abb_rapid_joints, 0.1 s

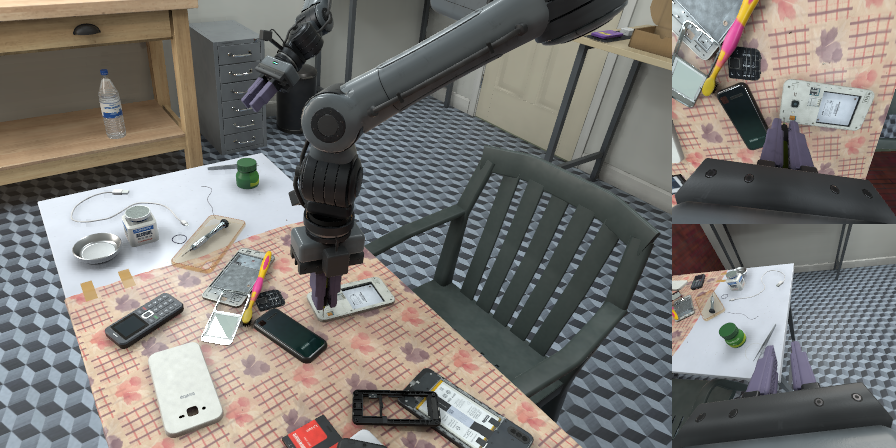R joints 57 78 -107 126 16 -31 -111, 455 -264 120, 77 28 -57, 35 -94 0, 22. L joints 93 41 -129 79 -54 9 -145, 531 356 49, 0 0 -100, -100 8 0, 10. Torso joints 408. Base. Camera 782 882 579, -37 -74 -56, -91 41 5
T_ROB_R: MoveAbsJ [57.0,77.5,-107.2,126.2,15.7,-31.0,-110.6], vmax, fine, tool0;
T_ROB_R: g_MoveTo 22.0;
T_ROB_L: MoveAbsJ [92.9,41.3,-128.8,79.3,-53.7,8.7,-144.7], vmax, fine, tool0;
T_ROB_L: g_MoveTo 10.0;
Set_torso [408.3];
Set_base [0.0,0.0,0.0];

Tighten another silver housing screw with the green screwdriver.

T_ROB_R: MoveAbsJ [56.9,77.6,-107.3,126.1,15.8,-30.9,-110.7], vmax, fine, tool0;
T_ROB_L: MoveAbsJ [92.7,40.9,-129.4,79.1,-53.0,8.7,-150.6], vmax, fine, tool0;
T_ROB_L: g_MoveTo 0.0;
